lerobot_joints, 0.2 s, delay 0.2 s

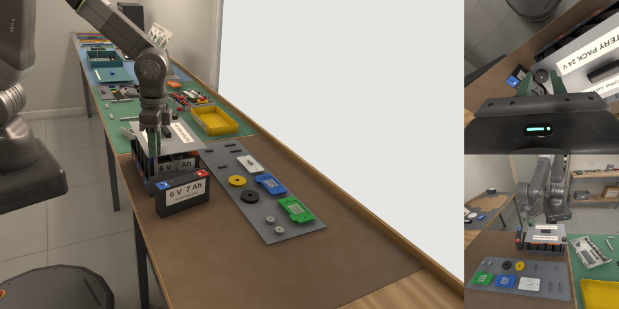R joints 35 30 100 0 50 8, 362 -293 1002, 0 0 -100, 68 73 0, 37. Torso joints 519. Base. Camera -27 -1010 1433, 60 64 -48, 75 -66 8
{"j1.pos": 35.1, "j2.pos": 30.0, "j3.pos": 100.2, "j4.pos": -0.2, "j5.pos": 49.8, "j6.pos": 7.9, "grip.pos": 34, "t1.pos": 518.8, "forward.pos": 0.0, "left.pos": 0.0, "turn_left.pos": 0.0}

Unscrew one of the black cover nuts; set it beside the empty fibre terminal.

{"j1.pos": 35.2, "j2.pos": 30.0, "j3.pos": 100.2, "j4.pos": 0.2, "j5.pos": 49.6, "j6.pos": 63.4, "grip.pos": 34, "t1.pos": 518.8, "forward.pos": 0.0, "left.pos": 0.0, "turn_left.pos": 0.0}
